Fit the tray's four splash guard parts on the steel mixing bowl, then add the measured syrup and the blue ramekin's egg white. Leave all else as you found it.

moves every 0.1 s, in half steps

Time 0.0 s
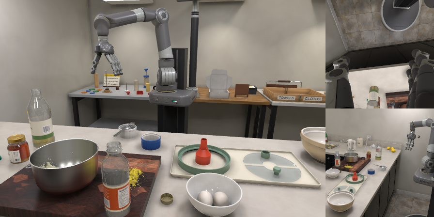C516 R414538594500600500594500465152t500408676i530590678m500590678r470590678e497455646

hold
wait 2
Re499492496
hold
R500502500e501484494
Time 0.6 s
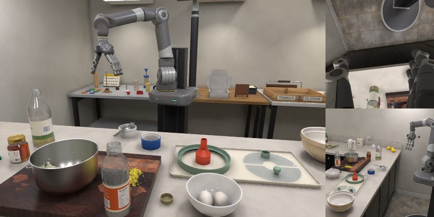C516 R414538594500600500594500465152t500408676i530590678m500590678r470590678e497454646

Re500478492
Re502476489
Re502476489
Re501472485
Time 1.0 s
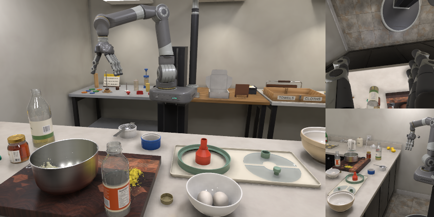C516 R414538594500600500594500465152t500408676i530590678m500590678r470590678e497449643

Re504470479
Re507468472
Re509466464
Re513464451
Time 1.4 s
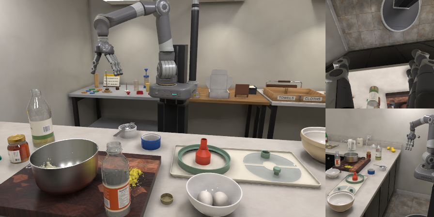C516 R414538594500600500594500465152t500408676i530590678m500590678r470590678e499442637

Re517466440
Re514468438
Re508468447
Re502468457
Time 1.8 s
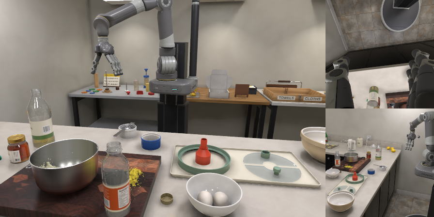C516 R414538594500600500594500465152t500408676i530590678m500590678r470590678e502434623

Re499468462
Re497468466
Re494470471
Re495472473
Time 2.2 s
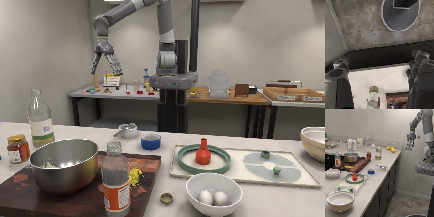C516 R414538594500600500594500465152t500408676i530590678m500590678r470590678e501427615

Re493472475
Re494474479
Re494476479
Re492478481
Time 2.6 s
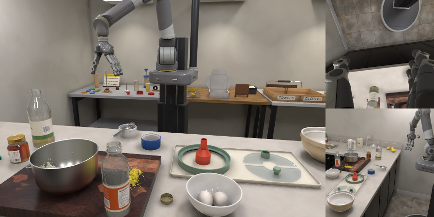C516 R414538594500600500594500465152t500408676i530590678m500590678r470590678e499422609

Re493480483
Re493482487
Re496486489
R500498500e496488491
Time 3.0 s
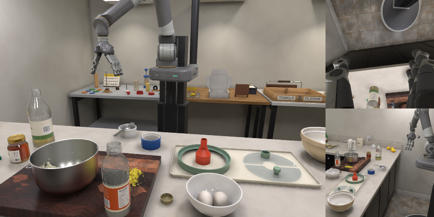C516 R414538594500600500594500465152t500408676i530590678m500590678r470590678e498418606

Re496490493
R500498500
Re497494496
hold
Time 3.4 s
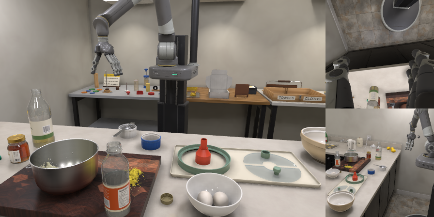C516 R414538594500600500594500465152t500408676i530590678m500590678r470590678e497416604

hold
hold
hold
B502500500
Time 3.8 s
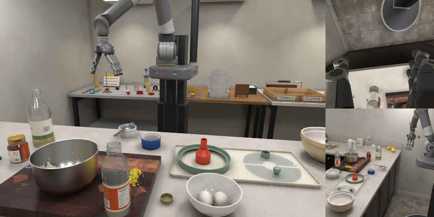C516 R414538594500600500594500465152t500408676i530590678m500590678r470590678e497416604

B510500500
B523500500
B536500500
B547500501
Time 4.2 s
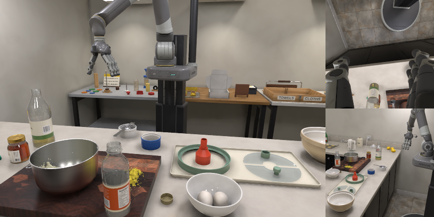C516 R410538583500600500594500465152t500408676i530590678m500590678r470590678e494416596

B555500501
B559500501
B560500501
B558500501
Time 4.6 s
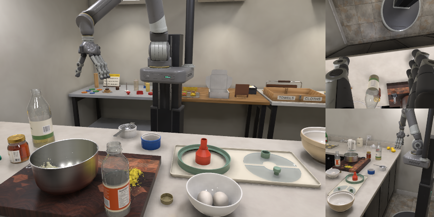C516 R401538558500600500594500466152t500408676i530590678m500590678r470590678e485416572

B554500500
B546500500
B536500500
B523500500
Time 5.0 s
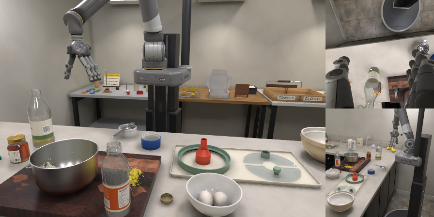C516 R394538540500600500594500466152t500408676i530590678m500590678r470590678e478416552

B510500500
hold
hold
hold
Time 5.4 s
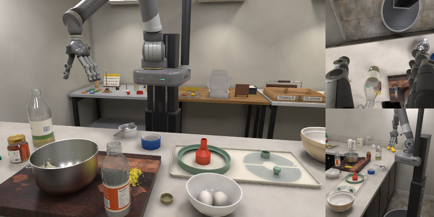C516 R394538540500600500594500466152t500408676i530590678m500590678r470590678e477416550

hold
hold
hold
hold
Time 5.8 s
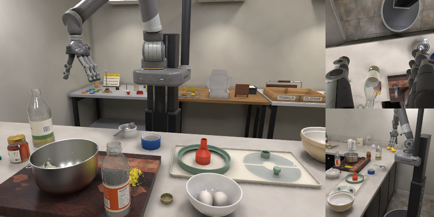C516 R394538540500600500594500466152t500408676i530590678m500590678r470590678e477416550

Rt500496498i500504498m500504498r500504498
Rt500487492i500513493m500513493r500513493
Rt500478485i500522487m500522487r500522487
Rt500476482i500521486m500521486r500521486
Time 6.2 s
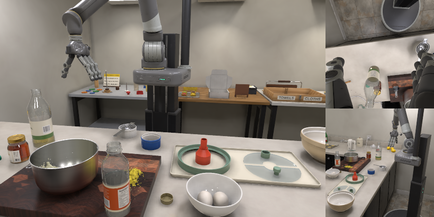C516 R394538540500600500594500466152t500393667i530606669m500606669r470606669e477416550

Ri500517488m500517488r500517488
hold
hold
hold
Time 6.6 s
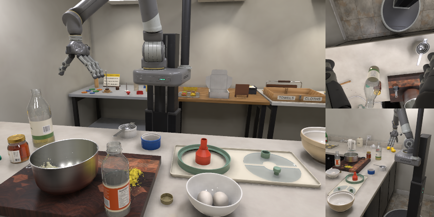C516 R394538540500600500594500466152t500381657i530618661m500618661r470618661e477416550

R516496491500502500500e509492523
R535494479t500500499e516482548
R560504464500504500500e516480562
R580520452500506500500
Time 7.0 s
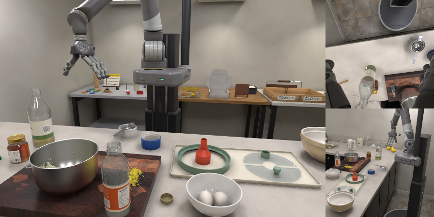C516 R402538535500600500593500464152t500381656i530619660m500619660r470619660e480413559

R589528444500508500500
R590530441500508500500
R591528443500506498500
R589528446500506498500
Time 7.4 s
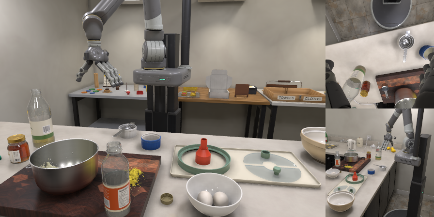C516 R424545521500600500591500458152t500380656i530619660m500619660r470619660e484411565

R589528446500508498500
R589528446498508498500
R589526444498510500500e530504478
R589526444500510500500
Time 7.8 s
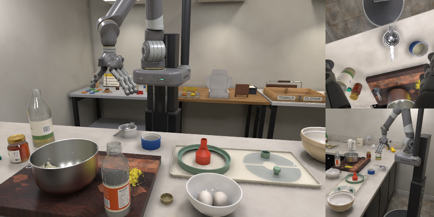C516 R444551509499600501587501451152t500380656i530619660m500619660r470619660e490412562

R591528443500510498500
R591528443498510498500
R589526446498512498500
R589524444498514498500e550518464
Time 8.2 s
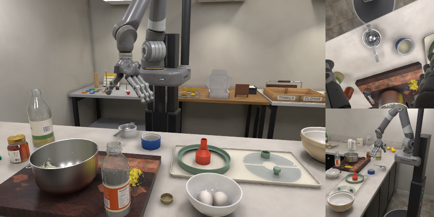C516 R464558497499600501582501443152t500380656i530619660m500619660r470619660e499415553

R588524442498514498500e556522462
R591526443498514498500e554524465
R591524443498516498500e555526467
R589524444500516498500e555530469
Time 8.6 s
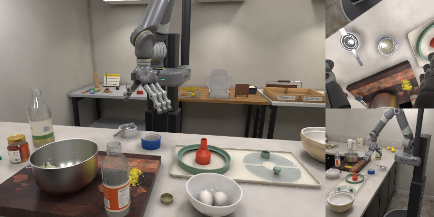C516 R482563486499600500576501435152t500380656i530619660m500619660r470619660e512421545

R589524444500516498500e555534469
R588524442498518498500e558536472
R591524443498518498500e558538474
R591524443498518498500e556542475
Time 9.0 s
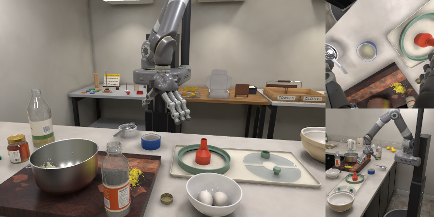C516 R502568473499600501566501425152t500380656i530619660m500619660r470619660e526429538

R591524443498518498500e557544477
R589524444500518498500e555548477
R589524444500516498500e553552477
R588524442498516498500
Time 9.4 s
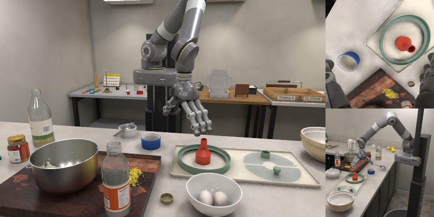C516 R522574461500600501555501417152t500380656i530619660m500619660r470619660e539440533

R588524442498518498500
R585524446498518498500
R569520456498514498500
R551512468498510498500e525536491
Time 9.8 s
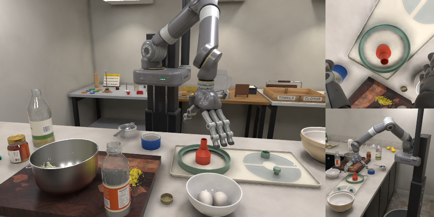C516 R542579449500600501543501410152t500380656i530619660m500619660r470619660e548452529

R525504483
hold
hold
hold
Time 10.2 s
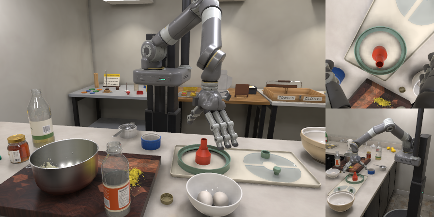C516 R544579447500600500542500409152t500380656i530619660m500619660r470619660e550455529

hold
hold
R495526497
R493552493
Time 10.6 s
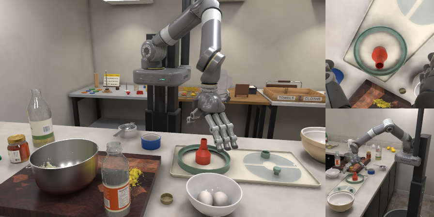C516 R543583447500600500542500409152t500380656i530619660m500619660r470619660e550456528

R490566492
R491568494500500500500
R491556498e508538480
R498542500
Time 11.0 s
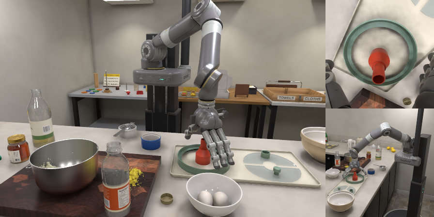C516 R542597446500600500542500409152t500380656i530619660m500619660r470619660e551465522

R500536500
R500534500
R498520500
hold
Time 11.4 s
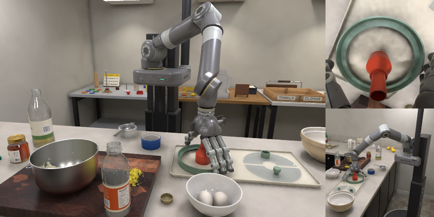C516 R542603446500600500542500409152t500380656i530619660m500619660r470619660e552469520

hold
R500498500
Rt500504504i500495502m500495502r500495502
Rt500512510i500487508m500487508r500487508
Rt500511510i500488508m500488508r500488508
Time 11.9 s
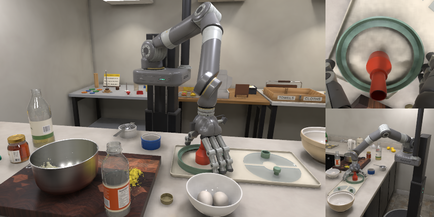C516 R542602446500600500542500409152t500382657i530615662m500615662r470615662e551468520

Rt500511510i500489508m500493505r500489508
Rt500498498m500503497
Rt500504502i500498500m500495502r500498500
Rt500508505i500497501m500493504r500497501
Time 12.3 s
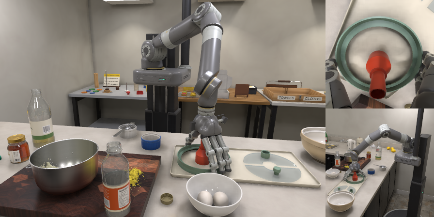C516 R542602445500600500542500409152t500386661i530607668m500610665r470606668e551468520

Rt500513508i500495502m500491506r500496502
Rt500514508m500492505r500495503
Ri500494503
R500498500t500512507r500494503
R500476500m500491505
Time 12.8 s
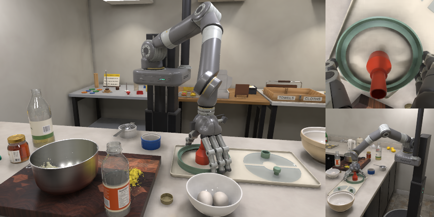C516 R542601446500600500542500409152t500388663i530606668m500610666r470606668e551468520

R500448500
R498418500
R494400499e492448532
R476398492500504500500
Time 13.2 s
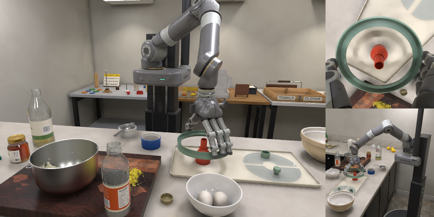C516 R541583445500600499542499409152t500388663i530606668m500610666r470606668e550458525

R454408485502506502500
R428432474502510502500
R406458468502512500500
R397476465500516500500e460498465
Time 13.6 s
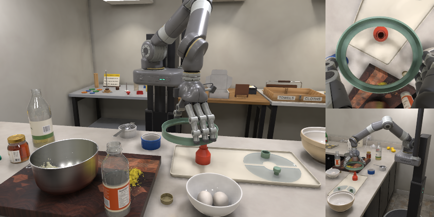C516 R524570439500600500534500406152t500388663i530606668m500610666r470606668e542451524

R397482463500520500500e464508462
R399484463500524500500
R397486463500530500500
R397486461500538500500
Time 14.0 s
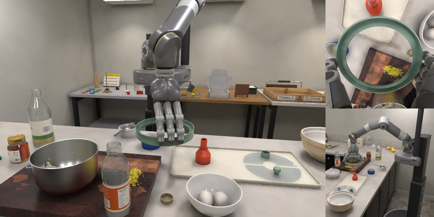C516 R504567432500600500517500402152t500388663i530606668m500610666r470606668e533453515

R399484461500544500500
R399486461498548500500e463532458
R399486461498552502500
R399486461500552500500
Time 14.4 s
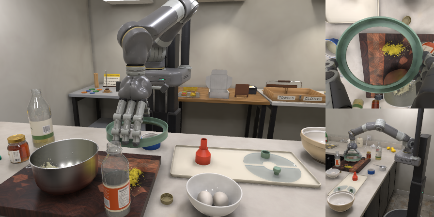C516 R481564423500600500480500402152t500388663i530606668m500610666r470606668e524460506

R399484461498552500500
R397484461498552500500
R400484461498550500500
R398484459498550500500
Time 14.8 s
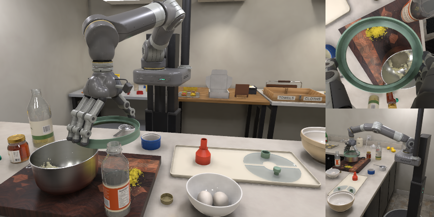C516 R456560413500600500439500420152t500388663i530606668m500610666r470606668e509469496

R398486459498552500500e418554465
R398486459498552500500e406560470
R405486462498548500500
R420488469498540500500
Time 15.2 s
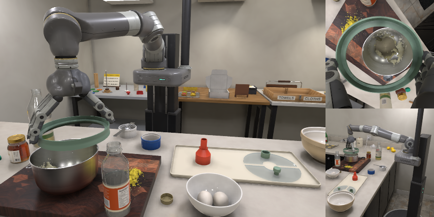C516 R437557405500600501416500446152t500388663i530606668m500610666r470606668e488482490

R443492479498528500500
R471494487498514500500
hold
hold
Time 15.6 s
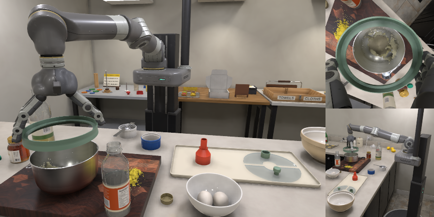C516 R429556402499600501409500458152t500388663i530606668m500610666r470606668e476487489

hold
R500526502498500498500
R502552502
R502558502
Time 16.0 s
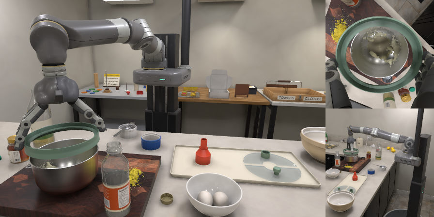C516 R430563402500600500409500458152t500388663i530606668m500610666r470606668e478488489

R502548500t500513507m500492504r500496502
R500536502
R500522500498500500500
R500516500
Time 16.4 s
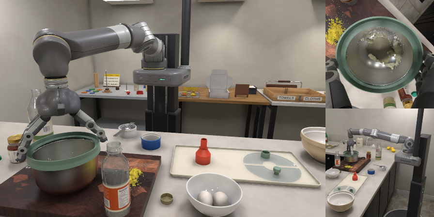C516 R430571402500600499409500458152t500388663i530607667m500610665r470607668e479491488

R500514502
R500508500
R500502500
hold
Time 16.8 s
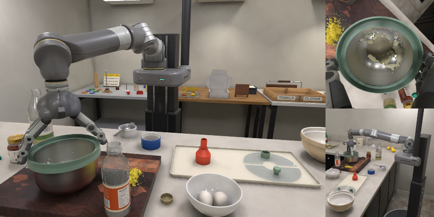C516 R430572403500600499409500458152t500388663i530607667m500610665r470607668e479492488

hold
hold
Rt500507505i500496502m500495503r500497502
Rt500501501i500499501m500499501r500499501
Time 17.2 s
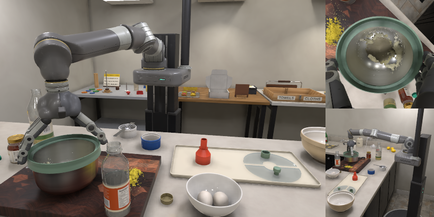C516 R430572402500600499409500458152t500388662i530607667m500610665r470607668e479492488

Rt500499499i500501499m500501499r500501499
Rt500498498i500503498m500503498r500503498
Rt500497496i500504496m500504497r500504496
Rt500496496i500510494m500507496r500510494
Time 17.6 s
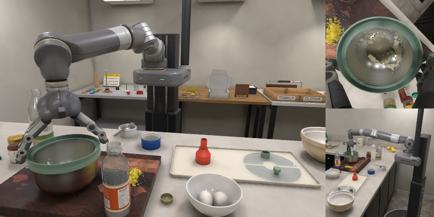C516 R430572402500600499409500458152t500386660i530609665m500613663r470609666e479492488

Rt500495496r500509494
hold
R500494500
R500474500
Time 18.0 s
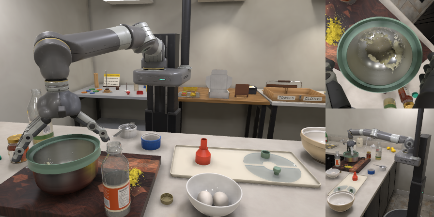C516 R430571402500600499409500458152t500381657i530618660m500619660r470617661e479491488

R500458500t500499499
R500454500
R500464500
R498480500
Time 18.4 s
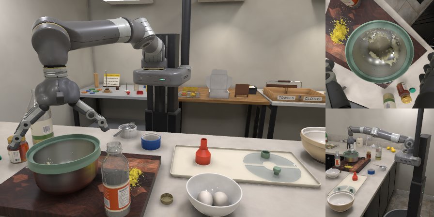C516 R430562402500600499409500458152t500381656i530618660m500619660r470617661e479487489

hold
hold
hold
hold
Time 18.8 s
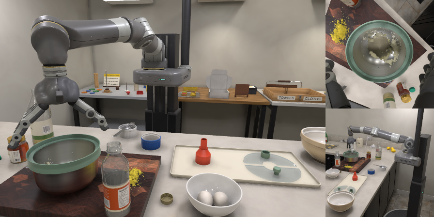C516 R430562402500600499409500458152t500381656i530618660m500619660r470617661e479487489

hold
Rt500505505i500498502m500498502r500498502
Rm500495503
Rt500510508m500493505
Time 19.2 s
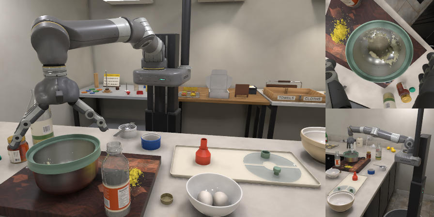C516 R430562402500600499409500458152t500384660i530617662m500616662r470616662e479487489

Rt500510508i500500501m500493505
Rt500510508i500501500m500493505
Rt500510507i500502499m500493504
Rt500510507i500503498m500493505
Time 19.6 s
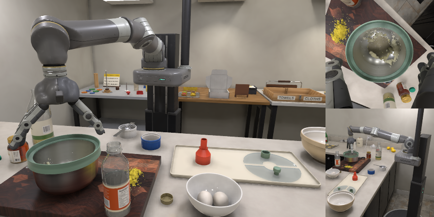C516 R430562402500600499409500458152t500396669i530618662m500607668r470615663e479487489

Rt500511506i500503497m500493504
Rt500511506i500503497m500492504
Rt500511506m500492504
Rt500511505i500500501m500492503
